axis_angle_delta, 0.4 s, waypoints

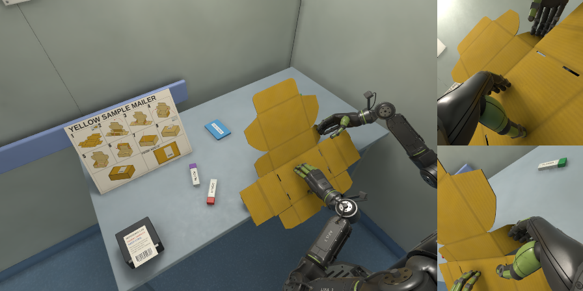R 568 -157 895, -6 92 -40, 93 -10 -36, 62, tips 15 8 125, 21 85 125, 4 85 125, -12 87 122, -27 89 109. L 472 14 802, 61 0 -79, -78 14 -61, 87, tips 15 5 124, 21 -98 126, 4 -97 126, -13 -99 122, -28 -98 106. Base. Camera 122 569 1687, 59 -30 -75, -50 -87 -5

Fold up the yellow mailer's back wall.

right position: 2.8 3.0 -1.5; rotation: 0.31 0.83 0.47 10.5; gripper: 6.1; thumb: 0.0 0.0 0.0; index: 0.0 0.0 0.0; ring: 0.0 -0.1 0.0; little: 0.0 0.0 0.0
left position: 0.5 0.2 -1.0; rotation: 0.99 -0.14 0.03 0.3; gripper: 7.3; thumb: 0.0 -0.5 0.1; index: 0.0 0.0 -0.1; middle: 0.1 -0.1 0.0; ring: 0.0 0.1 0.0; little: 0.0 -0.1 0.0
base: 0.0 0.0 0.0
